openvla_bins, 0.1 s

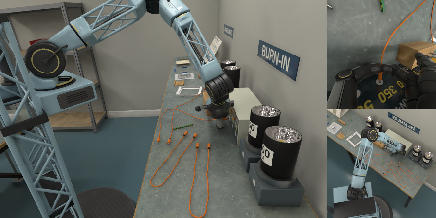R 268 49 1034, 21 48 85, -4 -87 50, 0, tips 0 -12 159, 30 95 177, 0 7 162, -30 94 176. Base. Camera 547, -8 -90 -43

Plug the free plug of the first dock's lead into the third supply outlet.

130 129 129 128 128 128 0 128 128 128 128 128 128 128 128 128 128 128 128 128 128 128
